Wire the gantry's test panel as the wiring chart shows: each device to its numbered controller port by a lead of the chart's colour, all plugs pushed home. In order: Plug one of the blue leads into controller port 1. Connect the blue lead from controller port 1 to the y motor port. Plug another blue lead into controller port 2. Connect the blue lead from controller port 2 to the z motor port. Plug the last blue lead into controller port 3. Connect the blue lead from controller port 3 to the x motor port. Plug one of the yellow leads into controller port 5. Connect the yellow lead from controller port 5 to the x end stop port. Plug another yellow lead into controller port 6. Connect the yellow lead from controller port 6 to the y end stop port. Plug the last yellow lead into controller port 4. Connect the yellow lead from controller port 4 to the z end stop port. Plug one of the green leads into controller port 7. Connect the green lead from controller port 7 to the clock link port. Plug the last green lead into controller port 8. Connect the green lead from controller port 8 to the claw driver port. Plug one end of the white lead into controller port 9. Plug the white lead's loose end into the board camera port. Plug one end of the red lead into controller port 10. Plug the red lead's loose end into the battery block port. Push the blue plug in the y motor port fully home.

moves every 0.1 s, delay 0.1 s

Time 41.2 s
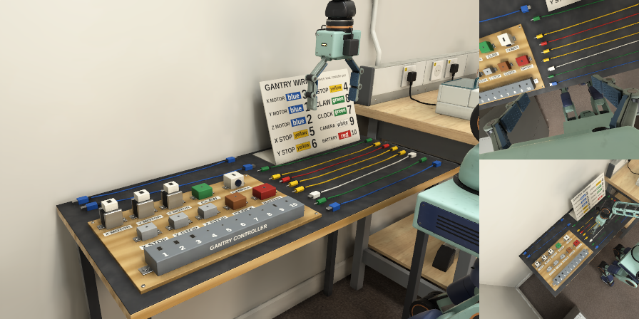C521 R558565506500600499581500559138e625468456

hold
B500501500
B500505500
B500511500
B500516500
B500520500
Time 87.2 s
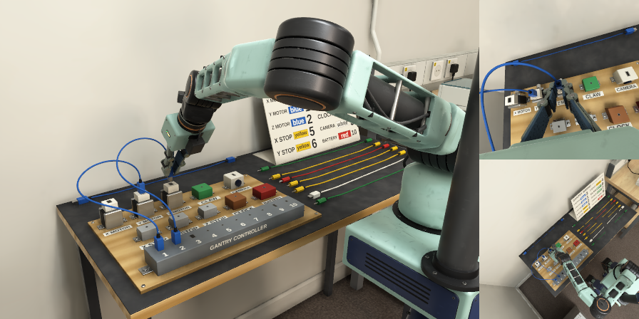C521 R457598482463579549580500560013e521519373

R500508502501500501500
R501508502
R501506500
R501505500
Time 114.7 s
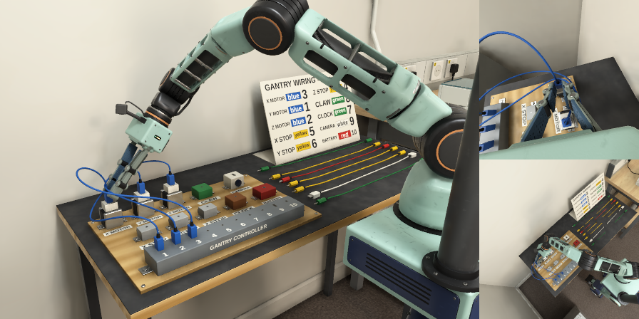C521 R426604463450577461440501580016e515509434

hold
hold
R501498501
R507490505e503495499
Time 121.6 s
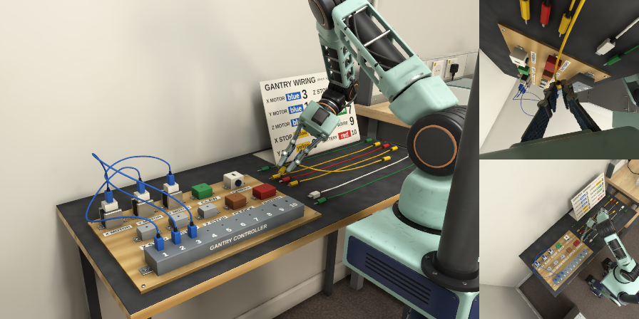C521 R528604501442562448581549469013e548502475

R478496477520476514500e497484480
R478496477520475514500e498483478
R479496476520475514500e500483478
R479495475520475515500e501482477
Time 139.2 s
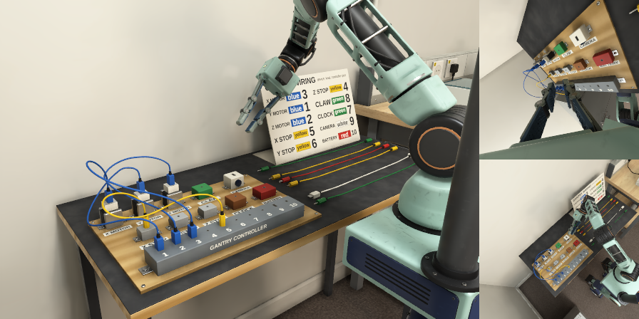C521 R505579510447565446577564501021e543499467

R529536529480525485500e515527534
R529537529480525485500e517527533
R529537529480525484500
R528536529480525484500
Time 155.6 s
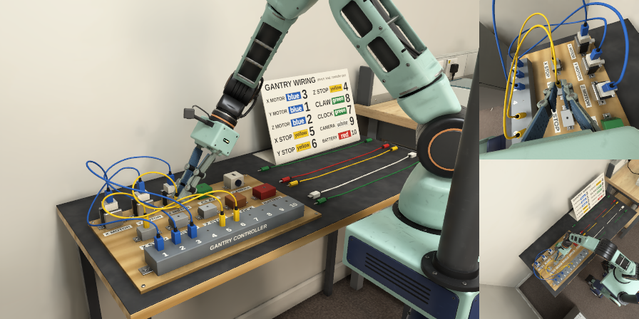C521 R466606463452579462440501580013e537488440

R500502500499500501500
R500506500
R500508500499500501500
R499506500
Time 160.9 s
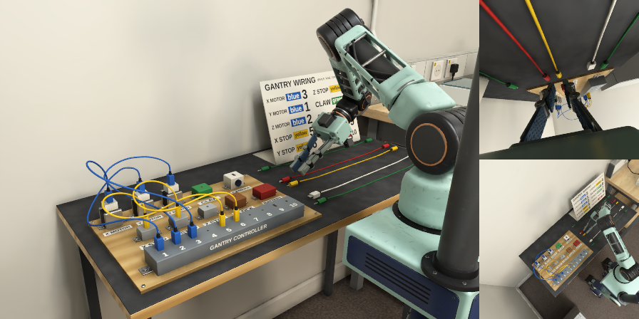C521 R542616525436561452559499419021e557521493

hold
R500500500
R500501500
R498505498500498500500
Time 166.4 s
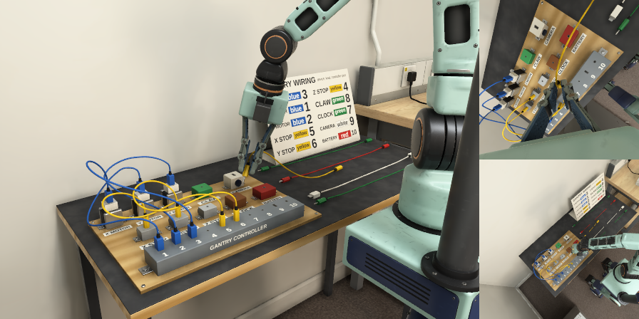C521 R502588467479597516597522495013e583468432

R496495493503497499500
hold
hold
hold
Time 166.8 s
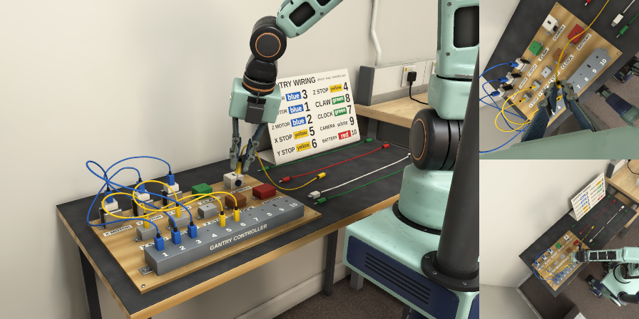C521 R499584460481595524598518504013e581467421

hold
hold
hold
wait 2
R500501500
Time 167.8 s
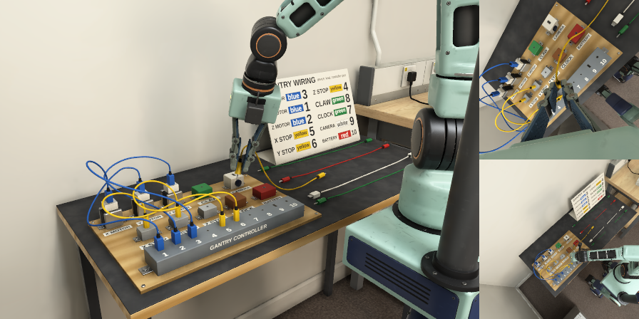C521 R499585460481595524598518504013e582468424

R495497488505496499500e500500498
R493495482508494498500e496499489
R491495480510493497500e494499489
R491495479510492497500
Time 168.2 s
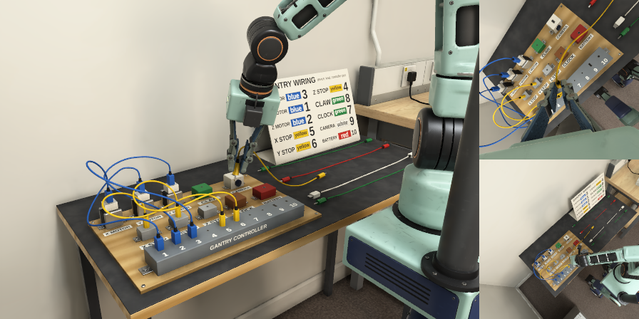C521 R498583455481593530598517510013e582468424

R491497478509492497500
R491499477510492497500
R489501476511491497500
R488503472512490497500
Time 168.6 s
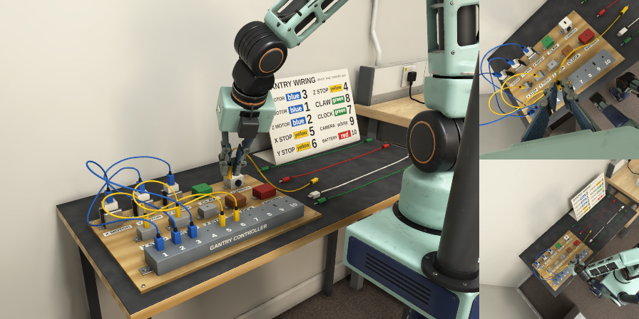C521 R494582445480589542596510525013e578468427

R488509472512490497500
R490518475510491497500
R492526481507493498500
R494532490504496499500
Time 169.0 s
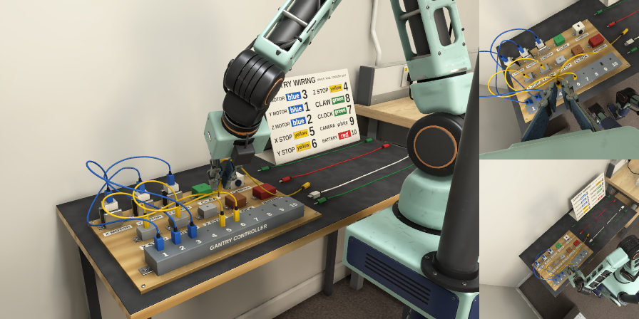C521 R490586434477581554592500539013e561474436

R495534499
R494529507e474518513
R492522511
R491513513
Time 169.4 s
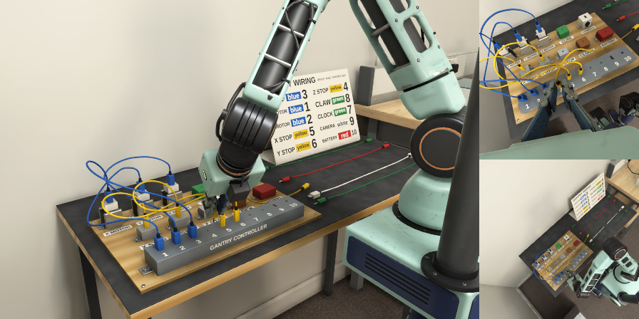C521 R487600433476579557591497542013e544483440

R493506511
hold
hold
hold
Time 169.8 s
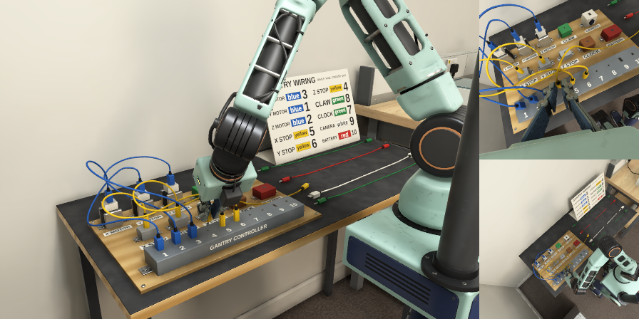C521 R484604437476579556591498542013e542485443

R500500500
hold
hold
hold
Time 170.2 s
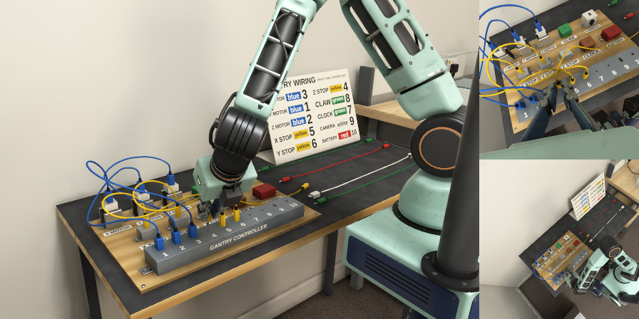C521 R484604437476579556591498542013e542485443

R500504499501499501500
R500507498502499502500
R500507499
R500506500
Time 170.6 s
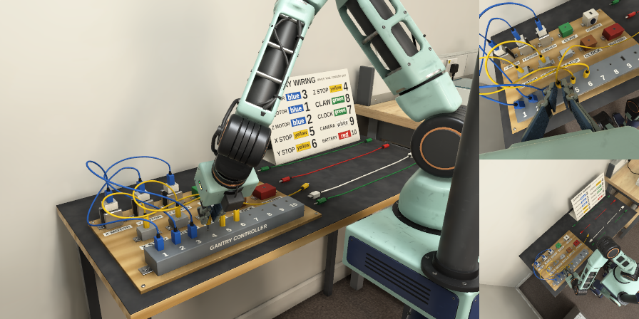C521 R484606437474578557590498543013e540486443

R500506500
R500506500
R500505500
hold
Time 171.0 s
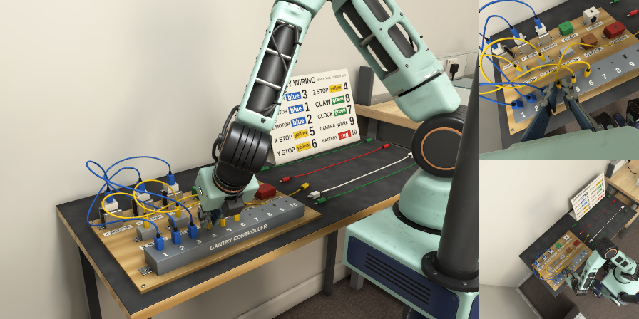C521 R484608437474577558590499543013e538488443

hold
hold
R500504500
R500508500
R500511500
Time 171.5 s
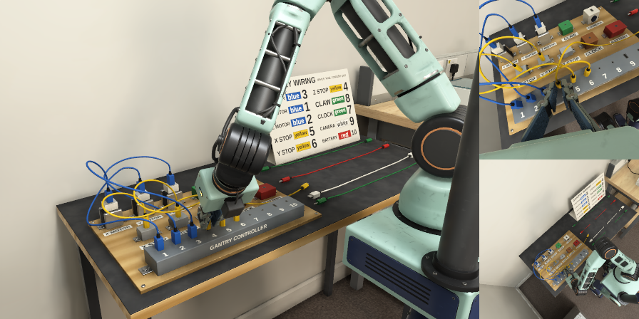C521 R484609437474577558590499543013e537488443

R500513500
hold
hold
hold
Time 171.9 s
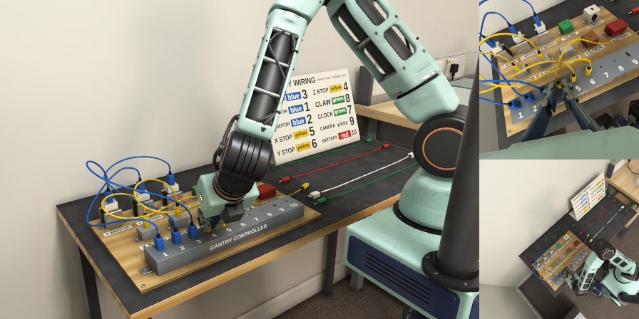C521 R484611437473576559590499543013e535490442

hold
R500504500
R500501500498500498510
R500500500498500499508
R500500500
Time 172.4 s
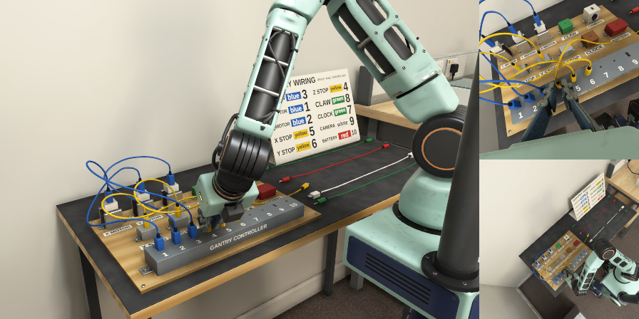C521 R484611437474577558590498543015e536489443

hold
Re499502503
Re497506510
Re496510515
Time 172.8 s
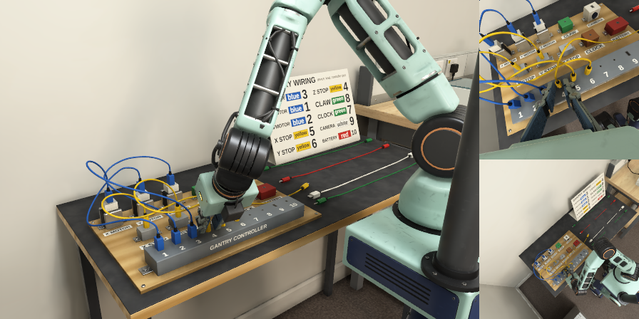C521 R484611437474578557591499543021e536489443

R500500500e496511516
R503493495501500500500e502500502
R506484488e508489489
R508474480
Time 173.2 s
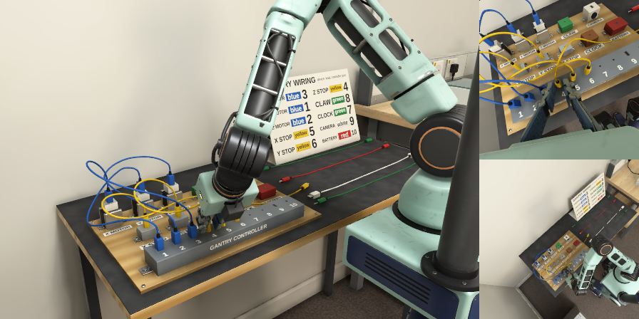C521 R484610436474578557591498542021e536492448

R510469477
R512468478500499500500
R513469482500497499500e525483494
R513475494498493497500e532485506
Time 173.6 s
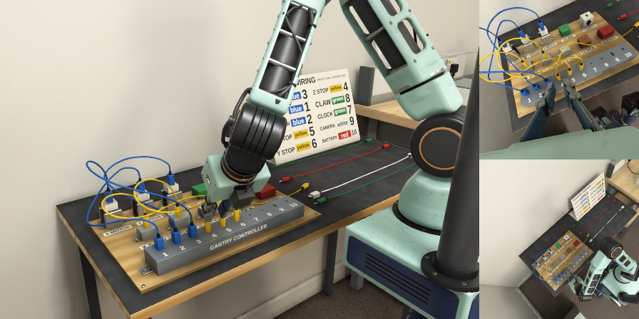C521 R489597427473577557590499544021e544483441

R513483509497489495500e543483511
R513488516496487493500e548485513
R512493520496486493500e545493521
R510496523495486493500e536505537
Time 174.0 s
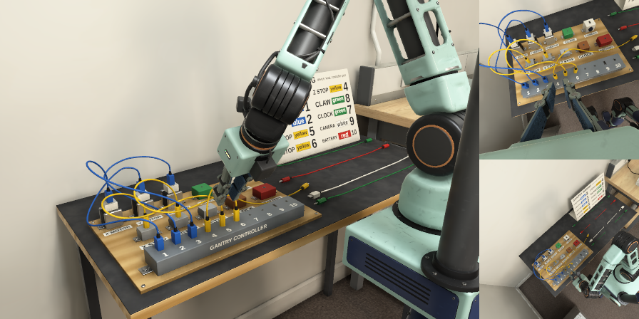C521 R495588428470582550582495557021e562476445

R509497524495486493500e533514547
R510497526495485493500e535522551
R514496535494479490500e548537563
R518494546492473488500e560552567
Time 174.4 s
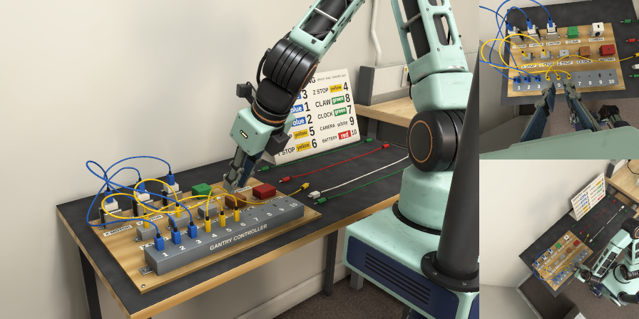C521 R499586438469588536566493575021e578482465

R519495551491471487500e557559557
R518498550491471486500e541556542
R518503550491471485500e525551532
R518508549491471485500e511544525
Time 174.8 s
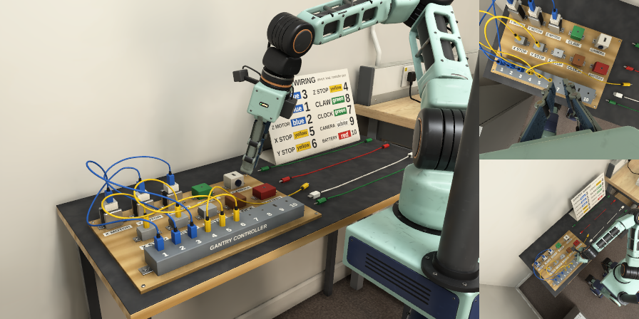C521 R506583460476596511527496596021e601506490

R518514549491470485500e499539520
R518518548491470485500e489531516
R518519547491470485500e481529515
R517520547491470485500e474516510
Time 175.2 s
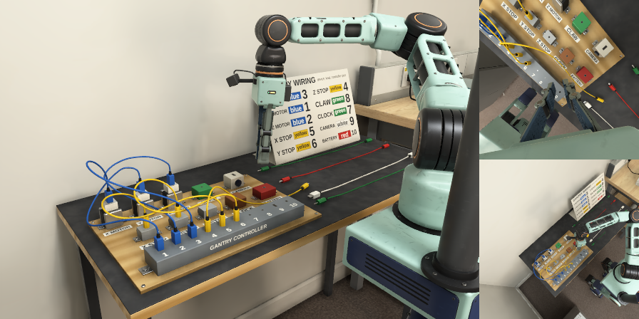C521 R513588481496599490482509598021e603524500

R516520544492471486500e470496502
R516518543493471486500e466485497
R514514537495475488500e466484495
R511511529496481491500e471487495
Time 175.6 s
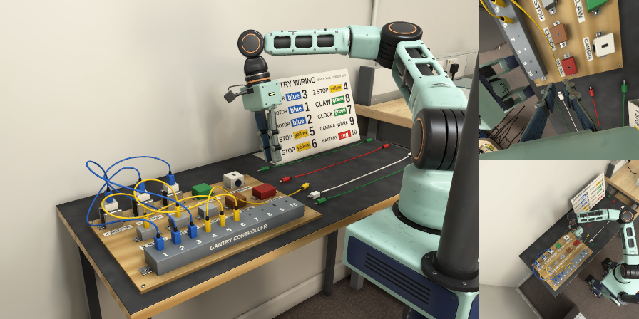C521 R520596501523595480445530578021e591527502

R506506516499490495500e483492497
hold
hold
R500500500501500499500
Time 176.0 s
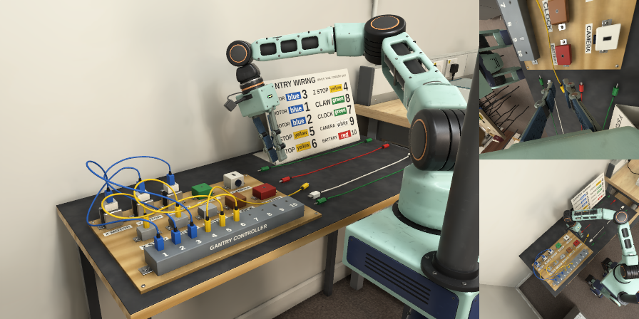C521 R523599509534592481435538566021e584524501

hold
hold
R505503500507497499500e501485494
R512508499514494497500e502472487
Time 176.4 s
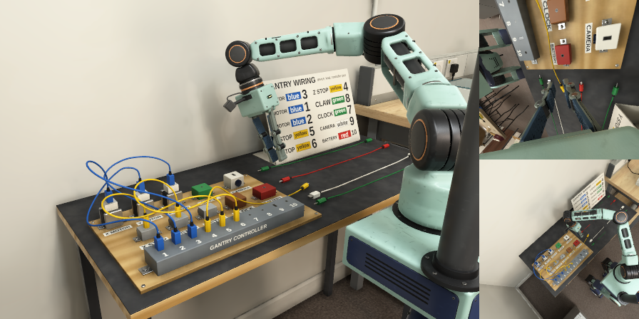C521 R523599509535592482436538567021e584524501

R517511497520491495500
R520513498523490493500
R522514498525489493500
R522516498527488493500
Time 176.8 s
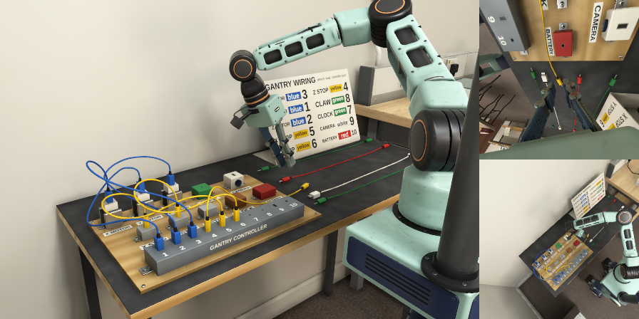C521 R530604509541590512429523567021e584512495

R520518498526489493500e480492493
R516519497524490493500e472503499
R512518498520491494500e468510502
R507514498516493496500
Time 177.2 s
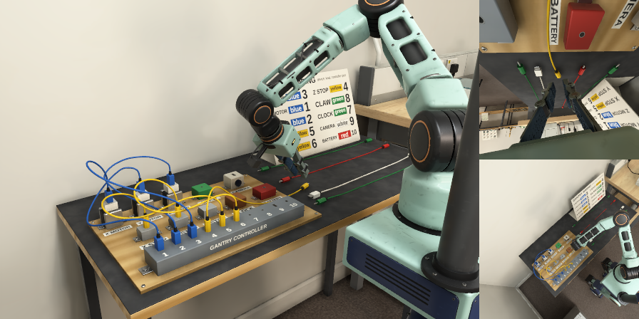C521 R539612508544573553420505559021e576508491

R503508499508496498500
R501503499502499499500
hold
R500500500
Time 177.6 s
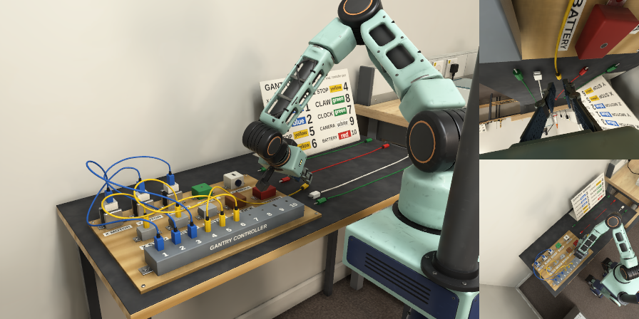C521 R541616507542562566416499554021e567511491

R500501501
R500505504500502500500
R500510507500503500500
R501512507500503500500
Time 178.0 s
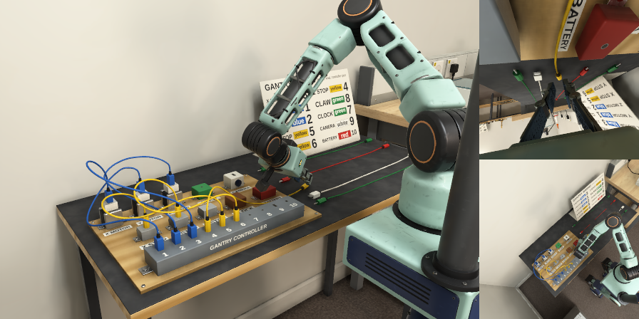C521 R541617508543562566417500555021e567512492

R501511506500502500500
R501510504
R501508502
hold
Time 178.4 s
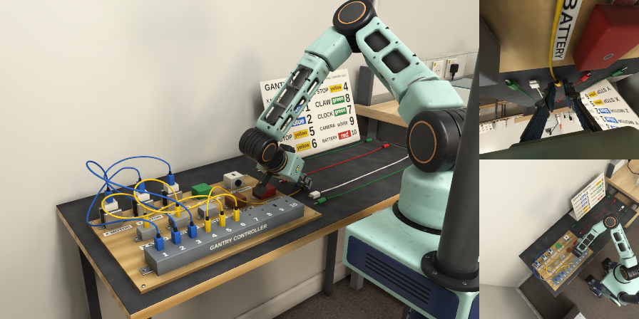C521 R541622511545562564418500558021e566516494

hold
R500501500500500500490
R500501500500500500490
R500501500500500500490
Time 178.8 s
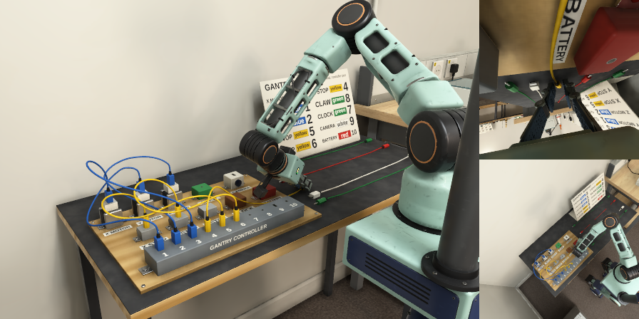C521 R541623511545562564418500558021e565517494

R500501501500500500486
hold
hold
hold
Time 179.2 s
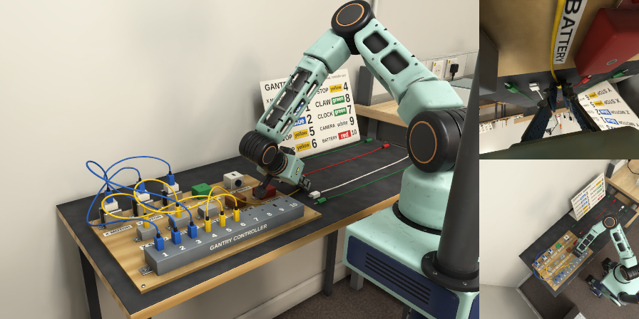C521 R541623511545562564418500558013e565517494

R501500500
hold
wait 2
R496485498496501504500e517486497
R492467496492502508500e534469490
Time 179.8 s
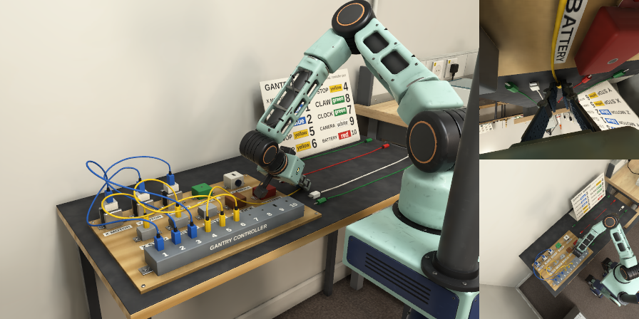C521 R541623511545562564418500558013e565517494

R489453493487503514500e551457481
R484446491482504518500e562457476
R480442489479505521500e566468476
R477445487477505523500e560486482
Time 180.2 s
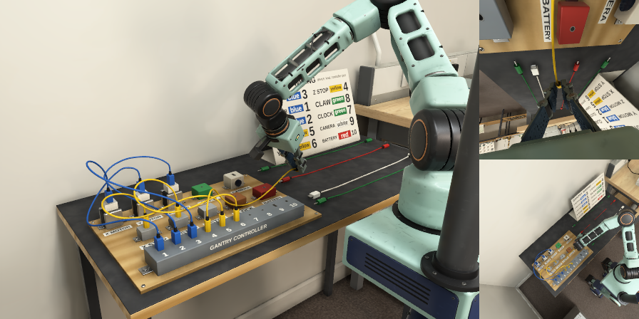C521 R536604508534581548421496562013e586500487

R473449485476505524500e552502492
R470454483476505524500e541514503
R467462481476505524500e530523510
R464470480476505524500e524529515
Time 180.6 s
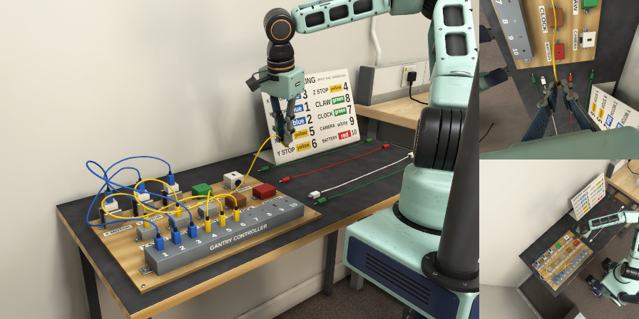C521 R525581501505599514428493569013e609499483

R463480479476505524500e519536519
R462490477477505524500e517542521
R460500476479504522500
R460510475482504519500
